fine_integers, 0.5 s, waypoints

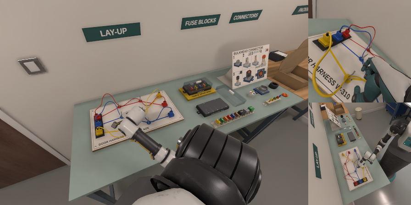R 429 -314 38, 1 3 -100, 94 -34 0, 29, tips 16 16 107, 16 78 108, 7 44 74, -10 40 66, -22 39 60. Base. Head -52 45. Camera 41 -68 680, 43 -55 -72, -79 -62 0
42929,-31397,3790,-25536,-17969,-426,2922,1593,1636,10675,1603,7751,10785,652,4365,7399,-991,3996,6599,-2164,3880,5961,0,0,0,-9079,7933

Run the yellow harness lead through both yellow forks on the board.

42545,-34491,12404,-26924,-15908,-373,2906,1582,1602,10691,1600,7757,10780,653,4366,7410,-994,3986,6599,-2116,3968,5893,-3,-7,2,-9051,7932
